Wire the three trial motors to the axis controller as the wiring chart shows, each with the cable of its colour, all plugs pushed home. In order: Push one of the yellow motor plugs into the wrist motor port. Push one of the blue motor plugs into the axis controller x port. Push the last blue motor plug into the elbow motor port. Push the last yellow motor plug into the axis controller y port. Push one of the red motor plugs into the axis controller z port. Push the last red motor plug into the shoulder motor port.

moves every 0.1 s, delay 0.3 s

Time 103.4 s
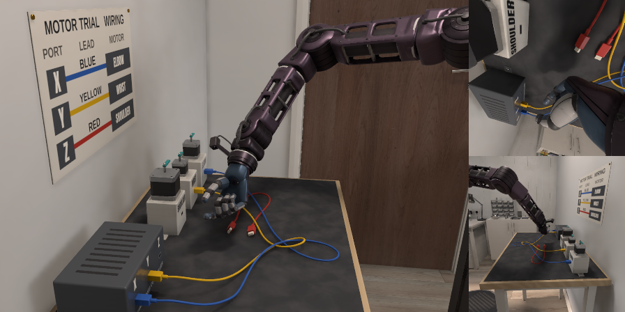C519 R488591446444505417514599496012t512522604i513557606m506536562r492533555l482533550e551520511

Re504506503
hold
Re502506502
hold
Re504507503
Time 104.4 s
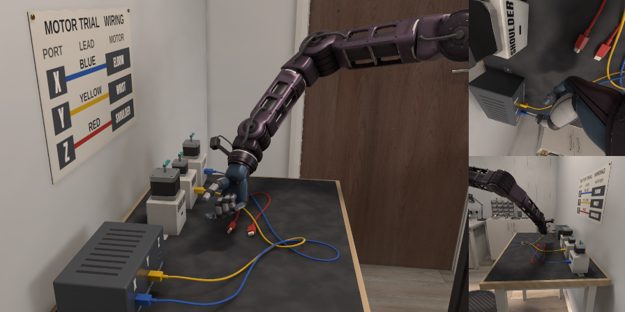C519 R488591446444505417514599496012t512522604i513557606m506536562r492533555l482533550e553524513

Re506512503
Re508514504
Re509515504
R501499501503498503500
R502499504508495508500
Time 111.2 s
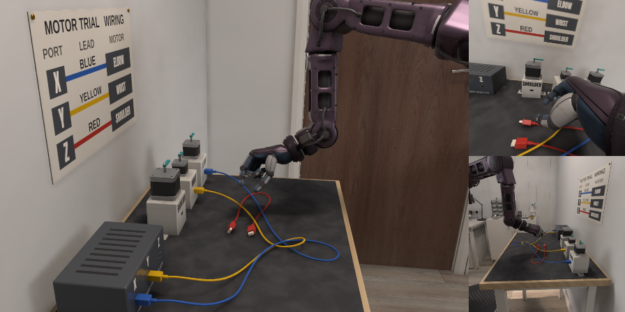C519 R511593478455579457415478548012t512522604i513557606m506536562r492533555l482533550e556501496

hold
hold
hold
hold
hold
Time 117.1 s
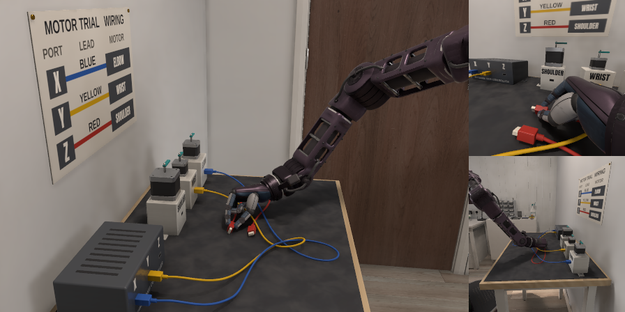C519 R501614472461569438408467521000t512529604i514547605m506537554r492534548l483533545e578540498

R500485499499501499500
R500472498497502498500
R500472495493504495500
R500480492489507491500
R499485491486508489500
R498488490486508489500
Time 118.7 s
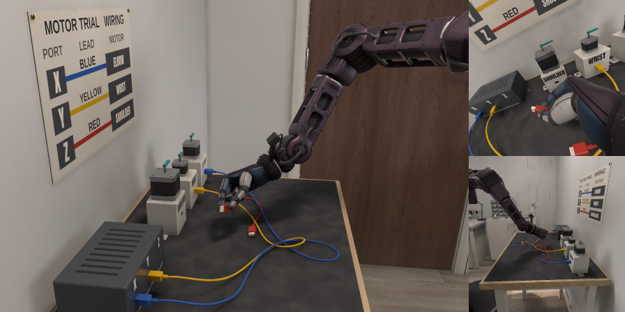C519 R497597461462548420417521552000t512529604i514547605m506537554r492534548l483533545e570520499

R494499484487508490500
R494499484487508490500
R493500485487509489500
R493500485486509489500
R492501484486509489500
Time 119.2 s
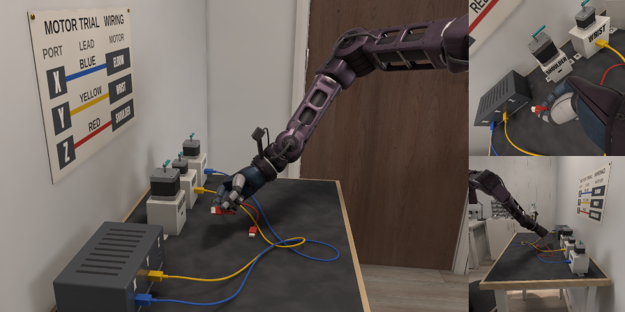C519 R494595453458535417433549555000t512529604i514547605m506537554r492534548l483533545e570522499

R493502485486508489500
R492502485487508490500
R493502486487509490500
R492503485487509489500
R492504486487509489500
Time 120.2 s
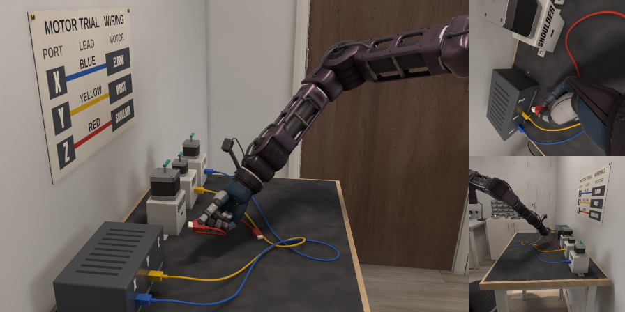C519 R485597439441514420476591534000t512529604i514547605m506537554r492534548l483533545e562528491

R492509490487509489500
R492511491487509490500
R492513492487509490500
R492516494488508491500
R492516496491506492500
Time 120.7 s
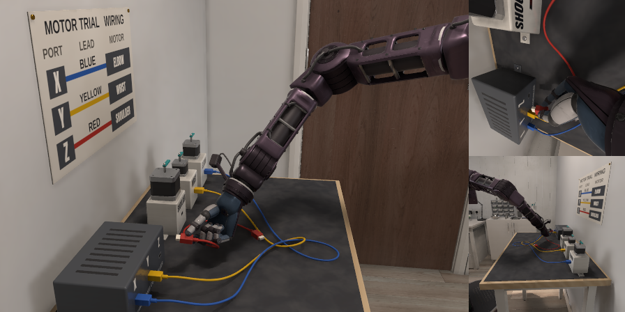C519 R480601433432508428499599512000t512529604i514547605m506537554r492534548l483533545e555528483

R496510498495503495500
R499503499
hold
hold
hold
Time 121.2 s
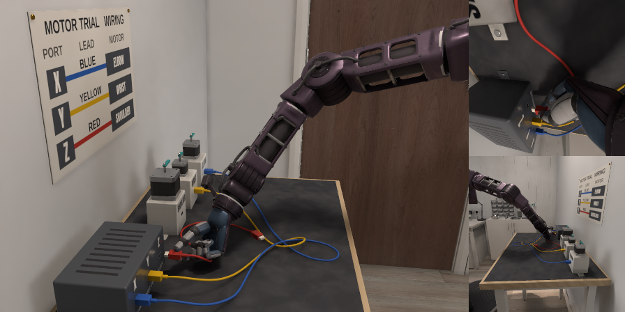C519 R476608431424506435514599493000t512529604i514547605m506537554r492534548l483533545e550532474

R508495501505498502500
R514492501510496503500
R516491502514495504500
R513492503516494505500
R512494505517493505500
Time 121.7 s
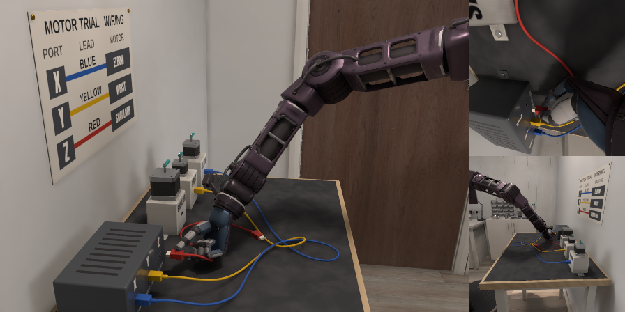C519 R477607431425508434512599498000t512529604i514547605m506537554r492534548l483533545e550532475

R511495505517493504500
R511496506517493504500
R511496506517493505500
R511497506517493505500
R511498506517493504500
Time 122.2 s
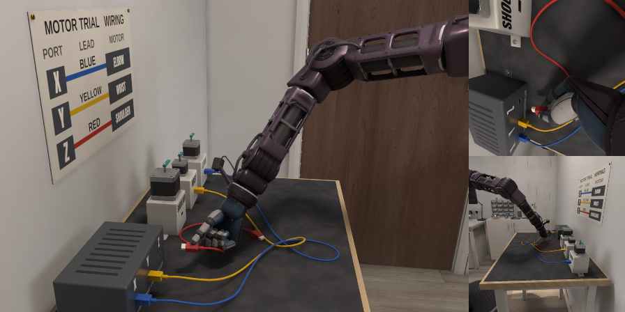C519 R484605434432522430503596528000t511529604i514547605m506537554r492534548l483533545e553526482

R511498506517494504500
R510499507517494505500
R510499506517493505500
R511500506517493504500
R511500506517494504500
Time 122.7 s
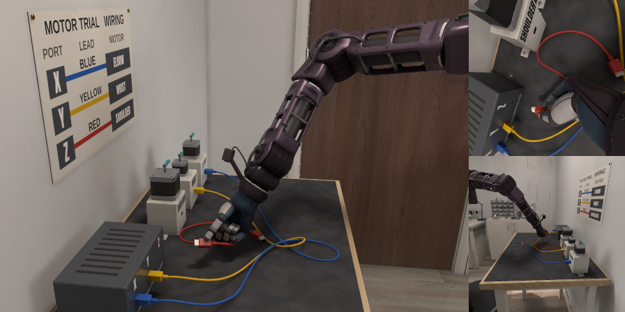C519 R489604438438538432490583555000t511529604i514547605m506537554r492534548l483533545e555522485

R510501506517494505500
R510502506517493505500
R510503506517493504500
R510503506517493504500
R510503505517494505500
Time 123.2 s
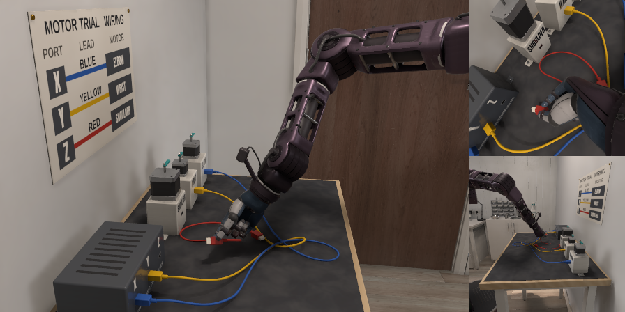C519 R494605441442553438476561575000t511529604i514547605m506537554r492534548l483533545e555521486

R509505504517494505500
R509506503517493505500
R508508503517493505500
R507509503516494504500
R505512502515494504500e496513491
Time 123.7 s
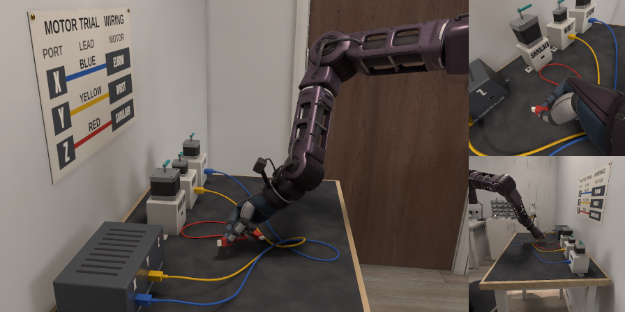C519 R499608445444566450462534586000t511529604i514547605m506537554r492534548l483533545e555523485

R504513501513495504500
R503509500508497502500
hold
hold
hold
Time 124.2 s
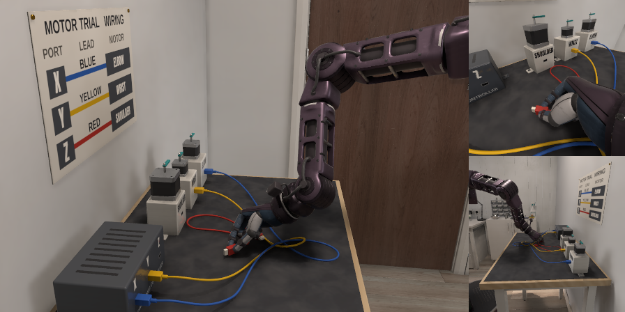C519 R502614447443573462451507587000t511529604i514547605m506537554r492534548l483533545e553528481

hold
Rt503515495i502486494
Rt501500500i500499500
Rt500498500i500502500
Rt500496500i500504500
Rt501493499i500508499m500500502r500500502l500500501
Rt501493500i499508499r500500503
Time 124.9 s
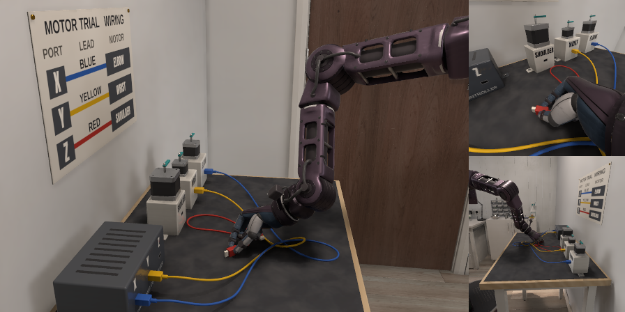C519 R502614447444573462451507587001t511528604i513548606m506537554r492534548l483533545e552529480

Rt501497500i499505500m500500505r500499503l500500503
Rm500500505r500500505l500500503
Rm499500505
R501499500i500499500m499500504l500500502
R501496500m500500502r500500502
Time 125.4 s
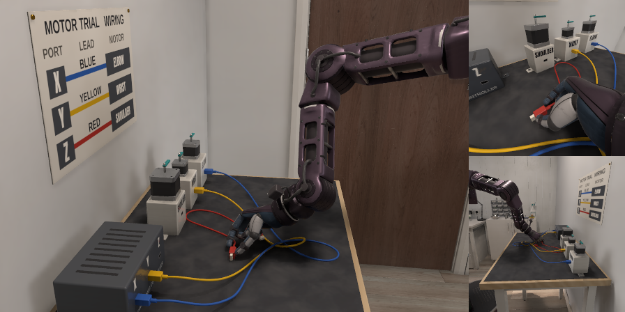C519 R502614447444573462451507587013t512521604i513557605m506536556r492534551l482532546e552529480

R500492499m500500502
R502486500
R507480503
R512477507
R517479509
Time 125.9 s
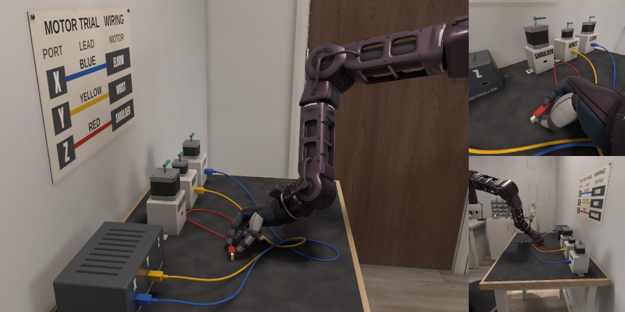C519 R502612447444573462451507587012t512522604i513557605m505536562r492534555l482532550e553528481

R515485508
R508493504
hold
hold
hold
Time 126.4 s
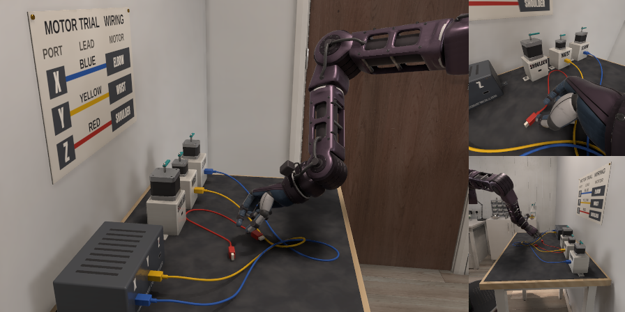C519 R508603451444574462451507587012t512522604i513557605m505536562r492534556l482532550e558522489

R501500499
R501499499500500501500
R498498498500500502500
R492495498498499505500
R486492496497497509500
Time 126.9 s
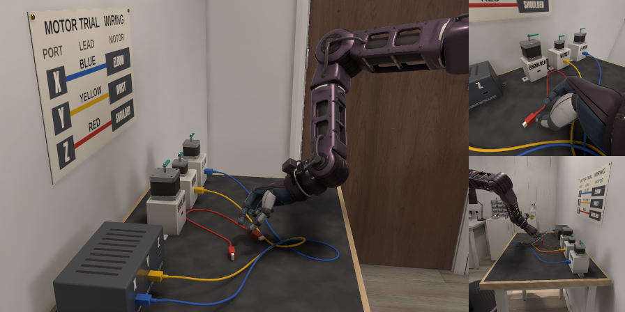C519 R508603451444573462451507587012t512522604i513557605m505536562r492534556l482532550e559522490

R482488495495495512500
R479484493494493514500
R478481492493492516500
R478478490492489518500
R478476488491486519500
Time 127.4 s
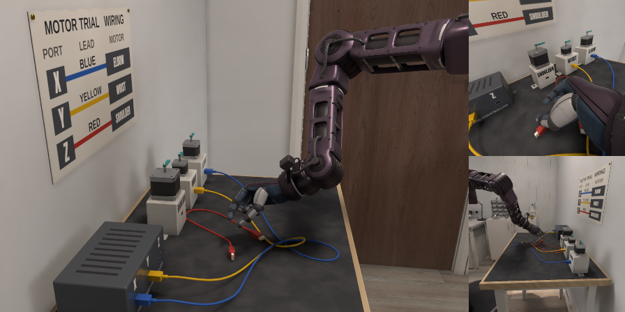C519 R501598449436563455446504584012t512522604i513557605m505536562r492534556l482532550e559522489

R481476487492483518500
R486478486493481516500
R492481486495479514500
R497485486497477511500
R501491487500475508500
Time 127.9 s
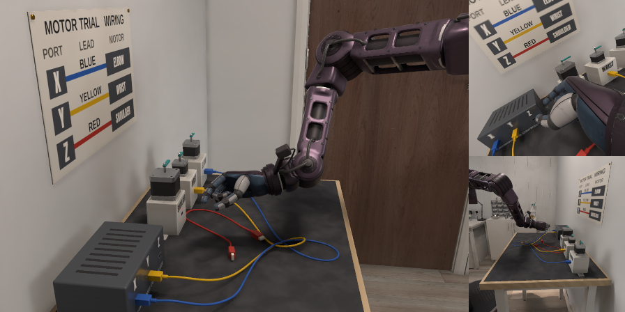C519 R490586442435534432427496568012t512522604i513557605m505536562r492534556l482532550e559523490

R505499490503475505500e503504502
R508506494506476502500e503504502
R511512500510478499500e504503503
R511516504512481497500
R511521510514483496500
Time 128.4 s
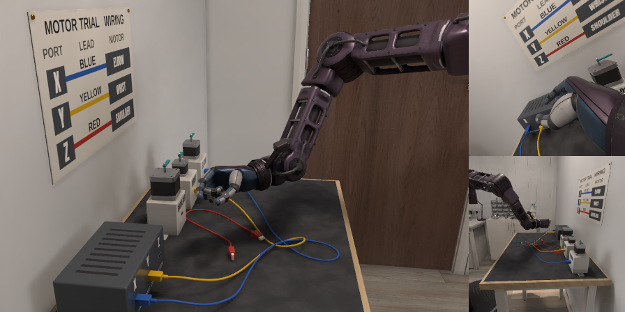C519 R491582436464525410407485533012t512522604i513557605m505536562r492534556l482532550e560524490

R510523514516486495500
R508523517517489494500e501501501
R507522520516492494500e503502502
R506520522515494494500e501502501
R504517521514495495500e502501501
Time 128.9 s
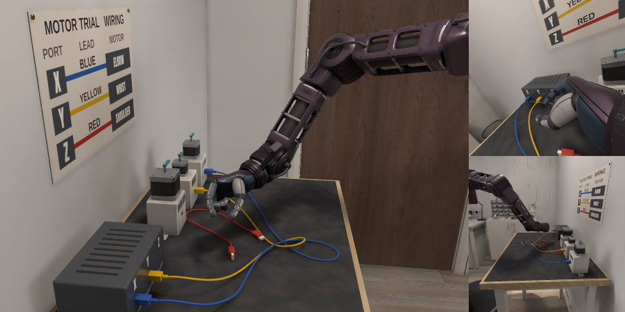C519 R497592440494548412401488500012t512522604i513557605m505536562r492534556l482532550e561524491

R502513518512497497500
R502510514509498498500
R502506509506499498500
R501503505504500499500
hold
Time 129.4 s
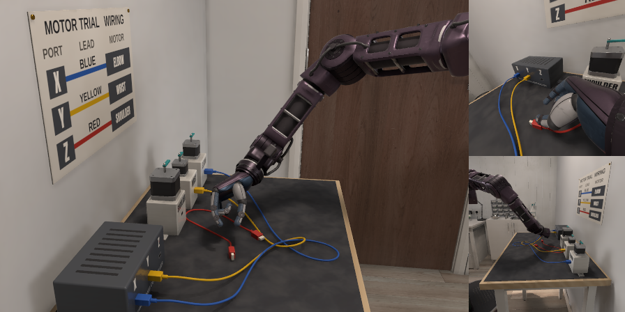C519 R499602452506567426401497489012t512522604i513557605m505536562r492534556l482532550e562525492

R501500499
hold
hold
R502502491
R503505483
R504511481500500499500
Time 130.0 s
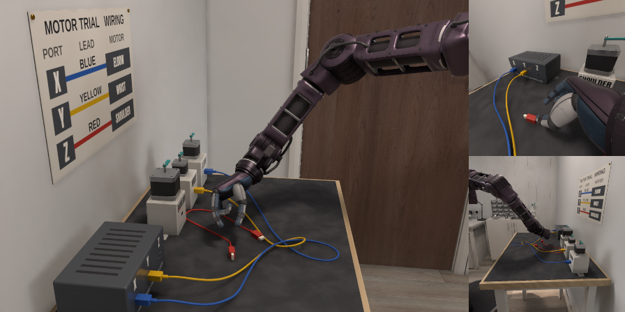C519 R499604454507570429401499489012t512522604i513557605m505536562r492534556l482532550e562525492

R503517484
R502519490
R501518495
R501515498
R501511499
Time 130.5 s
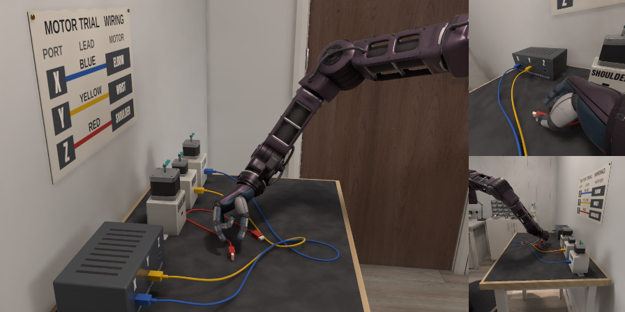C519 R500609447508570429401500489012t512522604i513557605m505536562r492534556l482532550e560528490

R501505499
R501502499
hold
hold
hold
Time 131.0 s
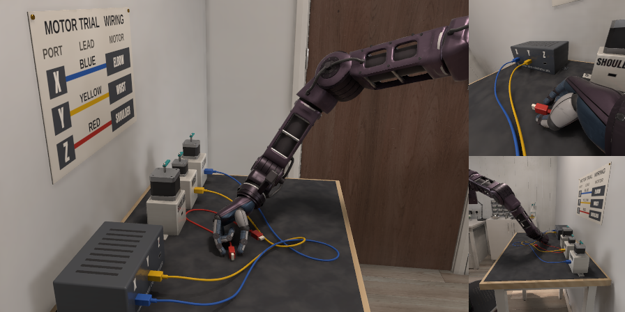C519 R500615446508570429401500489012t512522604i513557605m505536562r492534556l482532550e559533486

Rt500505500i500495500
R501498500
Ri500495500
Rt501504500i501494500
Rt501504500i501494500
R500500499t500504500i500494500
Rt501504499i501494498
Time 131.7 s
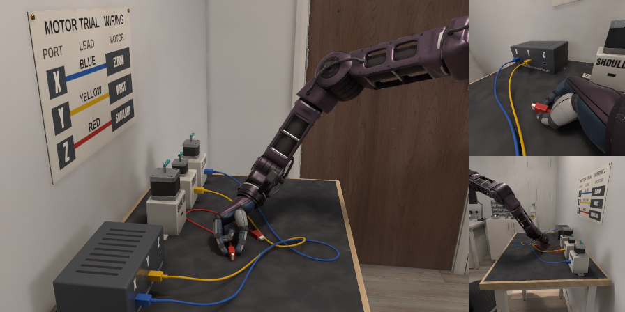C519 R500615447508570429401500489005t512526604i513552606m505536563r492534556l482532550e559533486

Rt502515494i503484493m500500498r500500498l500501499
Rt503525489i505476487m500500497l501500498
Rt503527487i505475486r500500497
Rt503527487i505475486m500500497l501500498
Rm500500497r500500498l500500498
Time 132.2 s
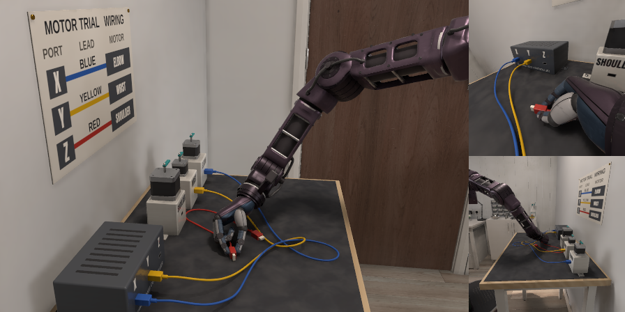C519 R500615447508570429401500489001t513528605i514548606m505536562r492534555l482533549e559533486

Ri506474486r500500498l500500498
Ri506473486m500500497r500500498l500500498
hold
Rt504527488m500500497r500500498l500501498
hold
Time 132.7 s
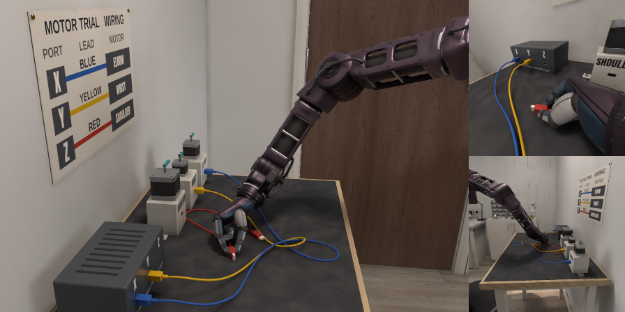C519 R500615447508570429401500489000t512529604i513547605m505536558r492534552l483533546e559533486

Ri506472485m500500498r500500498l501499501
hold
hold
hold
hold
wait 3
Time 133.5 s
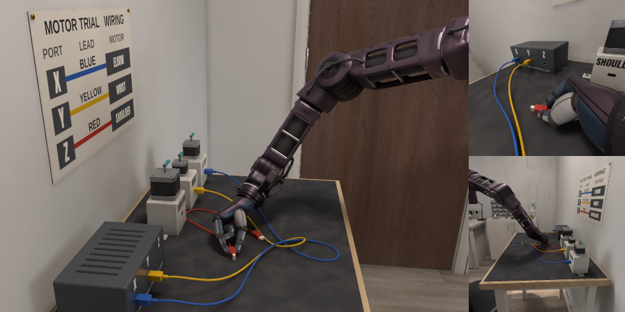C519 R500615447508570429401500489000t512529604i513547606m505537554r492533549l483532545e559533486

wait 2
R501484499
R500470499499501499500
R499470499496505496500
R498481498492509492500
R497489497490511490500
R496492496490512489500
R496493496490512489500
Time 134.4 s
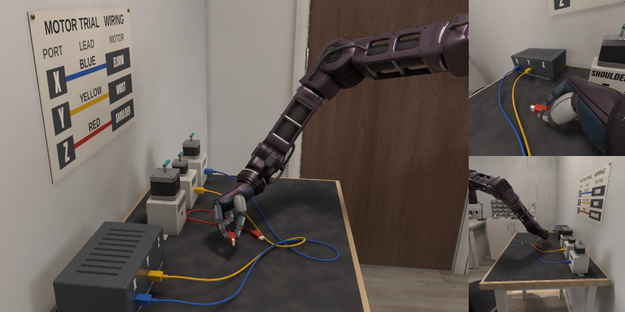C519 R500606446507567427400504493000t512529604i513547606m505537554r492533549l483532545e561527490

R496494496490512489500
R495495495490512489500
R495496495490512490500
R495496494490512490500
R495497494490512489500
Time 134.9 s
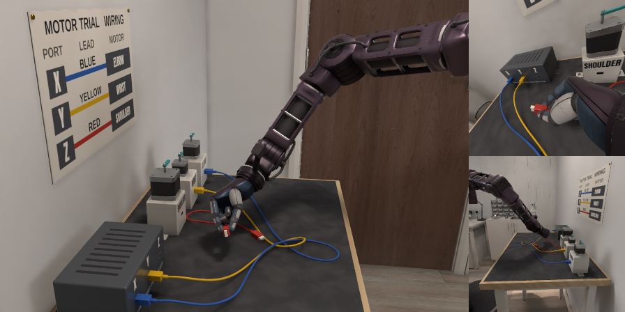C519 R497602444502552414404524512000t512529604i513547606m505537554r492533549l483532545e561525491

R494497494491512489500
R495498494491512490500
R495498494490512490500
R495499494490512489500
R494499493490512489500
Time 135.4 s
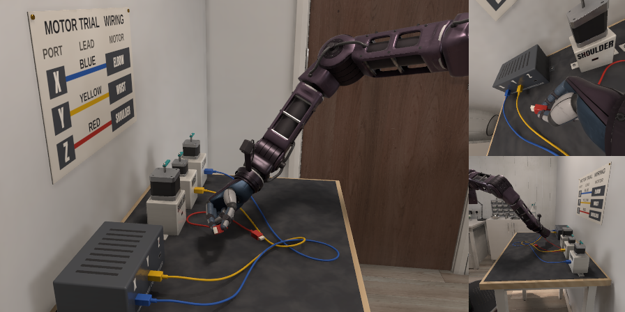C519 R493600441491537407415545526000t512529604i513547606m505537554r492533549l483532545e560525491

R494500493491512489500
R494500493491512489500
R495500493490513489500
R495500493490513490500
R495500493490512490500
